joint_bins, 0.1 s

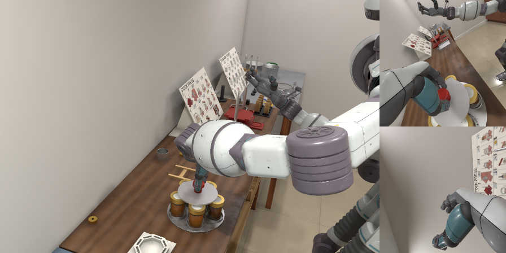R joints 0 5 21 128 129 -34 22, 496 -283 389, 24 66 71, 94 -35 1, 80, tips 21 7 153, 33 108 155, 9 108 155. L joints 106 68 -111 108 116 -45 -59, 581 283 137, 0 0 -100, -15 99 0, 32, tips 22 -32 153, 34 -84 154, 9 -86 154. Torso joints 523. Base. Camera 307 1305 862, 27 -86 -43, -94 -33 7

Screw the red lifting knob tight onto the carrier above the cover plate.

128 128 128 128 128 128 128 172 128 128 128 128 128 128 128 128 128 126 121 132 119 135 108 99 37 128 128 128 128 128 128 128 128 128 128 128 128 128
